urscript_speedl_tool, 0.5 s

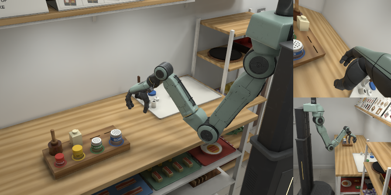R -31 802 1258, -1 100 1, -86 -1 51, 64, tips 20 15 149, 31 97 150, 8 97 150, -13 48 79. Base. Camera 928, 1 51 86, 100 -2 0

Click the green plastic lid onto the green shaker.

speedl(in_tool([-0.232, -0.004, 0.015, 0.00, 0.00, 0.31]), a=5)
rq_move(114)
set_thumb([0.000, 0.000, 0.000])
set_index([0.000, 0.000, 0.000])
set_middle([0.000, 0.000, 0.000])
set_ring([0.000, 0.000, 0.000])
set_base([0.000, 0.000, 0.000])
